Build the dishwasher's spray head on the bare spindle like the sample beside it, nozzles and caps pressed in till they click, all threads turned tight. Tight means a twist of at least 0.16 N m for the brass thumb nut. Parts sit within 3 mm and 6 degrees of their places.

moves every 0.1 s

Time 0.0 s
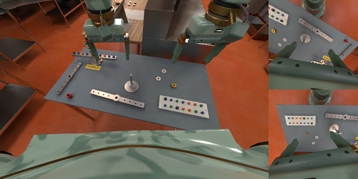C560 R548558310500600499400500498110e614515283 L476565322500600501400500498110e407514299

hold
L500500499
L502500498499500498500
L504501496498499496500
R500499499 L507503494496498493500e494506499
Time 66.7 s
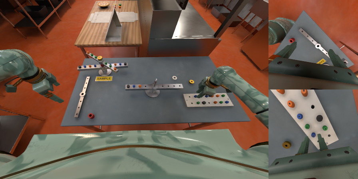C560 R607643320500600500467500406030e621576249 L396609307500600500449499586110e361549244

R499507499
R498513499
R499515500
R500513500
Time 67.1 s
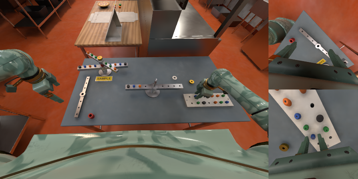C560 R607648320500600500467500406030e619579250 L396609307500600500449500586110e361549244

R500507499
hold
R500500500
R500500500
R499500500500500500469
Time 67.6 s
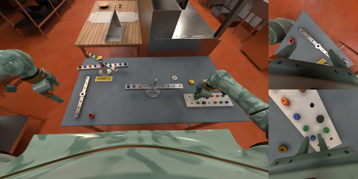C560 R607649320500600500467500406030e619580249 L396609307500600500449499586110e361549244

hold
hold
hold
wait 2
R500490500
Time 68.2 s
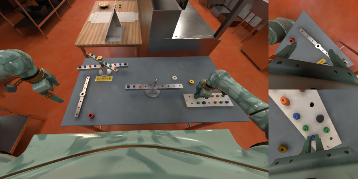C560 R606649320500600500467500406015e619580249 L396609307500600500449500586110e361549244

R498479500
R487469502
R474464503
R464465504
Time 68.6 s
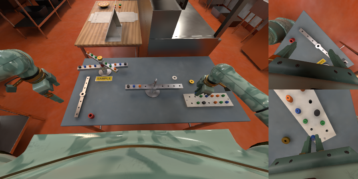C560 R601637320500600500467500406015e621575251 L396609307500600500449499586110e361550244

R459468505500500499500
R457471506
R456472506
R454474506e484502528
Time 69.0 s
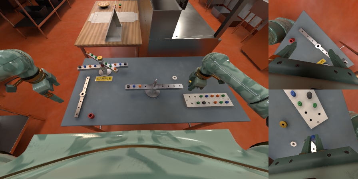C560 R583624323502600501467501406015e619574260 L396609307500600500449499586110e361550244

R454476506e482502530
R453478507e480498533
R452479507500500499500e478495535
R451482507e475494535
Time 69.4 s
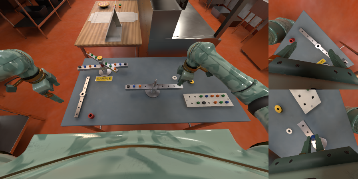C560 R563615326503600500467501405015e610574274 L396609307500600500449499586110e361550244

R450484506e472494534
R450487507e468494532
R449491507500500500500e464495531
R449497507e461499527
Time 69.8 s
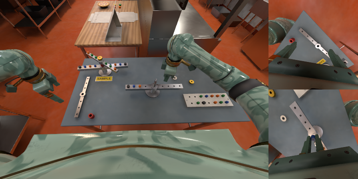C560 R541609329504600500468501405015e597571288 L396610307500600500449499586110e361550244

R449504507500500500500e458504521
R453516506500500500500e457512512
R460527505e460521503
R472536503501500500500e468527493
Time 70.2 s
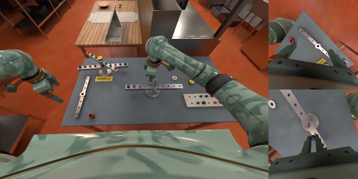C560 R521615332505600499468501405015e579575295 L396610307500600500449500586110e362550244

R485539502e478526487
R494531500e488520488
R498521499e494513491
R500510500
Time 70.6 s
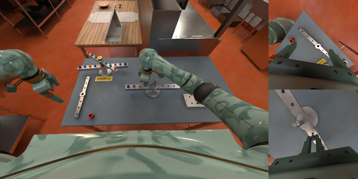C560 R516628332505600500468502405015e572584290 L396609307500600500449500586110e362550244

hold
hold
hold
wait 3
R501503500
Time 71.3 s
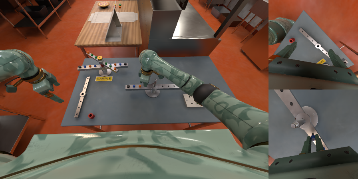C560 R516629333505600500468502405015e572584290 L396610307500600500449500586110e362550244

R502506500
R501509500
R500511500
R500511500
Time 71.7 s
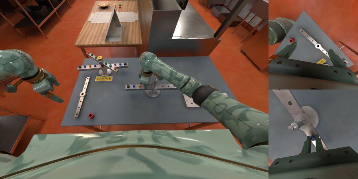C560 R516633333505600500468502405015e571586289 L396610307500600500449500586110e362550244

R501512500
R502513499
R502515499
R502515499
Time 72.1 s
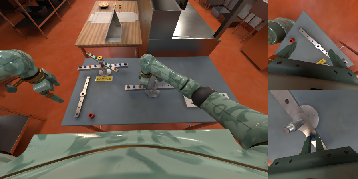C559 R516636334504600501468502405015e571587288 L396610307500600501449499586110e362550244

hold
R502511499
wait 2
R502507499499500501500
R502504499499500502500
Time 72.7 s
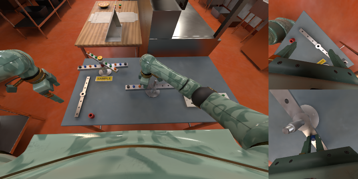C559 R517636334503600501468502405015e571587288 L396610307500600500449499586110e362550244

R502501499499500503500
R502498499500500503515
hold
hold
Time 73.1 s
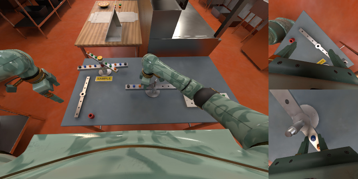C560 R517635333500600500468500405030e573587287 L396609307500600500449500586110e361550244

hold
hold
hold
hold
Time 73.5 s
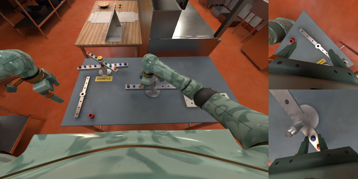C560 R517635333500600500467500405030e573587287 L396609307500600500449499586110e362550244

R500489500
R500477500
R504464499
R511455498
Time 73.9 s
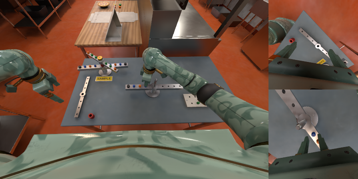C560 R518624333500600501467501405030e575583290 L396610307500600500449500586110e362550244

R523455497e526476510
R534463496499500500500e533478503
R545474495e540483494
R551486494
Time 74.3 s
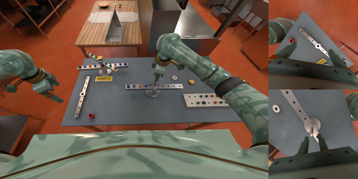C560 R534610331500600501467500405030e589574291 L396610307500600500449500586110e362549244

R554497493
R554503493
R554508493e533503469
R553510493e528505468
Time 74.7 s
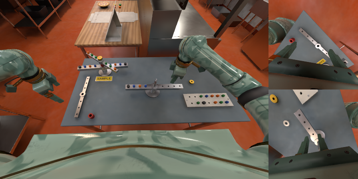C560 R557612328499600500467500405030e606573280 L396609307500600500449500586110e361550244

R553513493e526504467
R552515494e523502468
R552517494e520501469
R551518494e518500470
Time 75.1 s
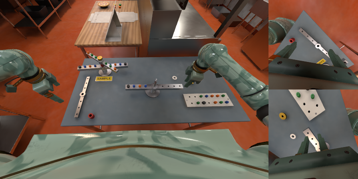C560 R579619326499600500467499406030e616574266 L396609307500600500449500586110e361549244

R550519494e515499473
R549520494e512499475
R549521494e509499478
R549522494e507500481
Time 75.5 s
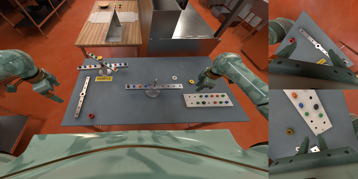C560 R601628323499600500467499406030e621574255 L396610307500600500449499586110e361550244

R549523495
R547524495
R544524495
R539522495
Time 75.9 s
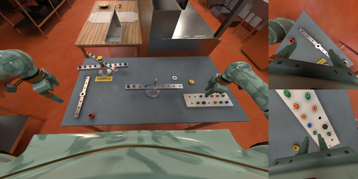C560 R620638321499600500467499406030e622574249 L396609307500600500449500586110e361550244

R527517497
R516511498
R506506499500500499500
hold
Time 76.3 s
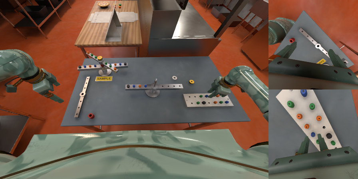C560 R627643320500600500467500406030e622575249 L396609307500600500449499586110e361550244

hold
hold
hold
R500507500
R500514501
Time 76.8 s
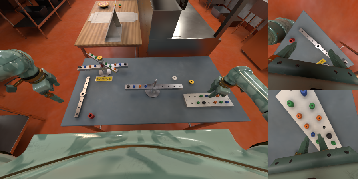C560 R627644320500600500467500406030e621576249 L396609307500600500449499586110e362550244

R500516501
R500513501
R500508500
hold
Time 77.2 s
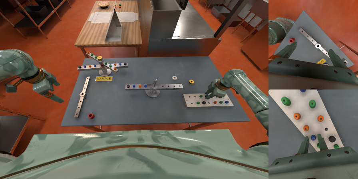C560 R627649320500600500467500406030e619579250 L396609307500600500449500586110e361550244

hold
R500499500500500500469
hold
hold
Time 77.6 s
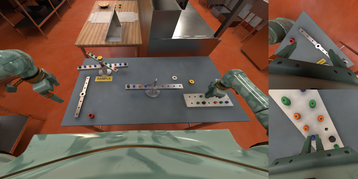C560 R627649320500600500467500406015e619579250 L396609307500600500449500586110e361550244

R500500499
hold
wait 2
R500490500
R497478500
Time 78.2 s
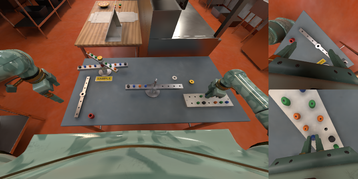C560 R627648320500600500467500406015e620578250 L396609307500600500449500586110e361550244

R484470502
R469468505
R457473507500500501500e499499506
R450480508
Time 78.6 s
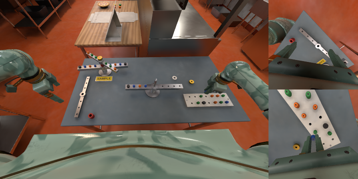C560 R615635322500600500467500406015e622575250 L396609307500600500449499586110e362550244

R447486508500500502500
R446489509
R445492509500500502500
R446493508
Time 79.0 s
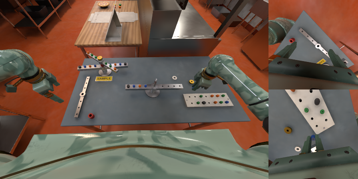C560 R592630326498600500467500406015e617578258 L396609307500600500449499586110e361550244

R446494508e478512523
R446495509500500502500e475513524
R446497509e474511525
R446497508e472509525
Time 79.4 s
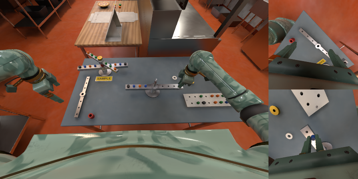C560 R569628330497600500467499406015e607582268 L396609307500600500449500586110e362550244

R449498508500500501500e471508523
R453500507500500502500e472507520
R466502505e478506513
R480503503
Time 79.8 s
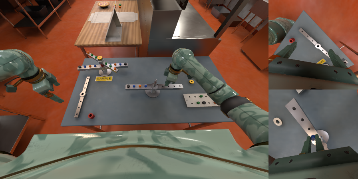C560 R550628333496600500467498406015e596585276 L396610307500600500449500586110e362550244

R491502501
hold
hold
hold
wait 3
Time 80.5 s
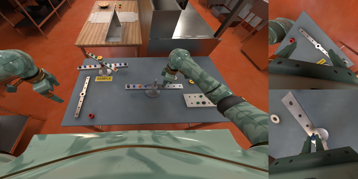C560 R547629334495600500467498406015e594586277 L396610307500600500449500586110e362550244

R500503499
R500507499
R500510500
R500511500
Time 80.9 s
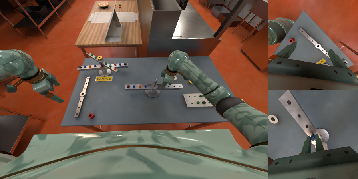C560 R547632334495600500467498406015e594587276 L396610307500600500449500586110e362550244

R500511499
R500512499
R500514499
R501516499
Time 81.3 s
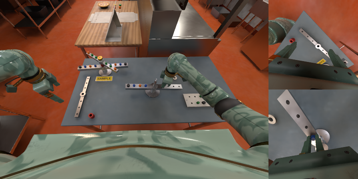C559 R547635334495600501467499406015e593589276 L396610307500600501449499586110e362550244

R501515499
R501513499
hold
hold
R501507499499500498500
